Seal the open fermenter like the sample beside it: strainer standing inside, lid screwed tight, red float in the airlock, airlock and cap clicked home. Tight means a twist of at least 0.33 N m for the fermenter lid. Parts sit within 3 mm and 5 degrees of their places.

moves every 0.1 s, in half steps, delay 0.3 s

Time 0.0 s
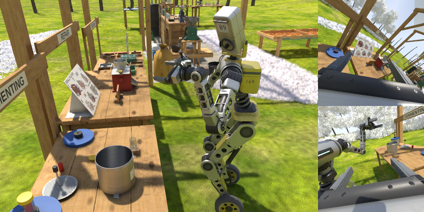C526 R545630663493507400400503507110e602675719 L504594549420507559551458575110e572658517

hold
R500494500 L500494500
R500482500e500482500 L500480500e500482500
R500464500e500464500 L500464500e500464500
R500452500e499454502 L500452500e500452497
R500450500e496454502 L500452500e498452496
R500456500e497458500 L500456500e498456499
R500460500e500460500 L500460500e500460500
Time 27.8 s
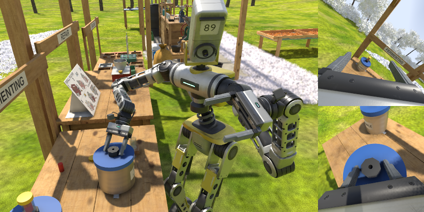C526 R449665473473570434407500538070e446627578 L539578390404507474473458587110e607642423

R502502504546492486500
R502500504551480490500
R504500505552458495500
R504502505552434500500
R502504504546416501500
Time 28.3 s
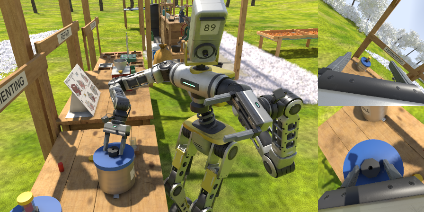C526 R449664473484590461406498534070e443620563 L539578390404507474473458587110e607642423

R502506504538410498500
R500506503527410497500
R499502502513410499500
R499500502503410500500
R500500500500410500500
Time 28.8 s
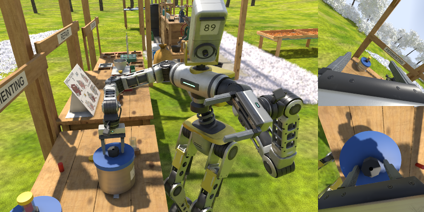C526 R450665474499600497406498466070e444613547 L539578390404507474473458587110e607642423

R500500500499410502500
R500500500499410502500
R500500500500410500500
R500500500500410500500
R500500500500410500500
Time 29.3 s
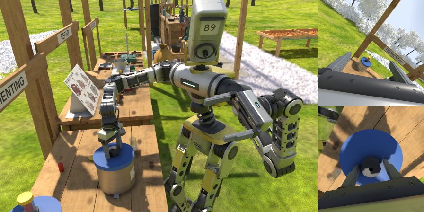C526 R450665474500600500463500407070e444611547 L539578390404507474473458587110e607642423

R500500500500410500500
R500500500500410500500
R500500500500410500500
R500500500500410500500
R500500500500410500500
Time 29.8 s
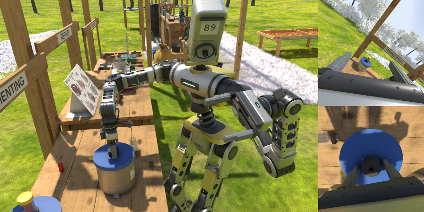C526 R450665475501600500544500410070e444610546 L539578390404507474473458587110e607642423

R500502500500430500460
R500502500500466500460
R500500500500492500460
R500500500500500500460
R500500500500500500490
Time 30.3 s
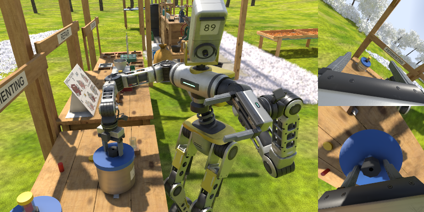C526 R450666475501600500592499462055e444609546 L539578390404507474473458587110e607642423

R500500500500500500490
R500500500500500500490
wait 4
R500500500500546500500
R500500500500590500500
R500500500500606500500
R500500500500608500500
R500500500500608500500
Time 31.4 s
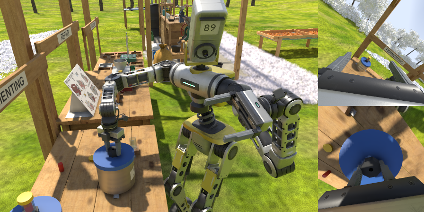C526 R450666474501600500576499435048e444610546 L539578390404507474473458587110e607642423

R500500500500608500500
R500500500500608500500
R500500500500608500500
R500500500500608500500
R500500500500608500500
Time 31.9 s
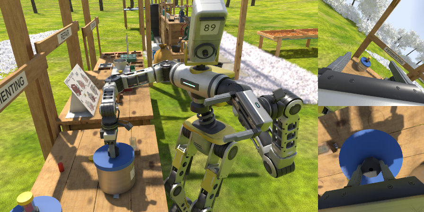C526 R450666474500600499477499403048e444611547 L539578390404507474473458587110e607642423

R500500500500608500500
R500500500498608499500
R500500500498608499500
R500500500498608499500
R500500500498608499500
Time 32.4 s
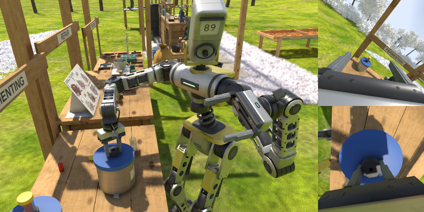C526 R450666474499600500409499458048e445613547 L539578390404507474473458587110e607642423

R500500500498608499500
R500500500498608499500
R500500500498608499500
R500500500498608499500
R500500500498608499500
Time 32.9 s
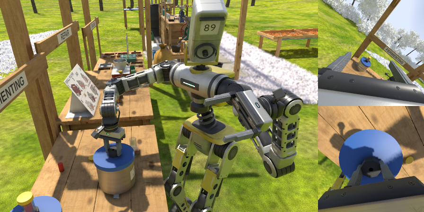C526 R450666474499600500422499563048e445616546 L539578390404507474473458587110e607642423

R500500500497608500500
R502500501499608502500
R502500501499608502500
R500500500499608502500e500504503
R500500500499608502500
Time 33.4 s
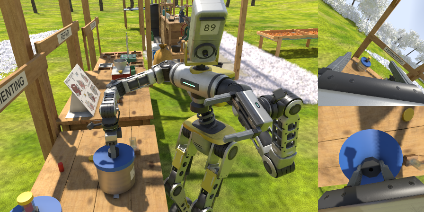C526 R450666474500600501502499600048e446618546 L539578390404507474473458587110e607642423

R500500500499600502500
R500500500499564502500
hold
hold
hold
